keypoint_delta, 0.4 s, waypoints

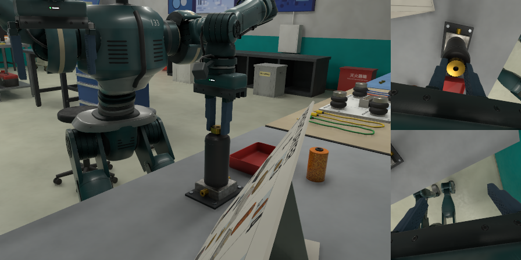R -251 82 597, 0 100 0, -82 0 -57, 110. L 52 215 681, 0 100 -1, -72 0 69, 31. Base. Camera 381, 0 31 95, 100 -1 0

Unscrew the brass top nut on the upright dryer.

R500500500 L500501500487499511509500490 B500500500
